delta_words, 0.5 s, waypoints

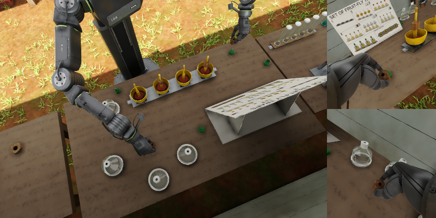R -112 781 141, 26 95 15, 50 -1 -86, 13, tips 13 19 105, 13 53 106, 6 37 55, -8 34 50, -18 34 45. L 321 770 706, -30 95 -8, -27 0 96, 13, tips 13 -21 105, 12 -55 106, 6 -37 55, -8 -34 50, -17 -34 45. Base. Camera 841, -8 92 38, 100 8 0

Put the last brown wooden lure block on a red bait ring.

R left 26 up 45 away 108 ccw 19 close 13t501510498i501491498m500500500r500500499l500501498 L left 107 up 60 near 70 cw 6 close 13t501491498i501509498m500500499r499499498l500500500 B500500500
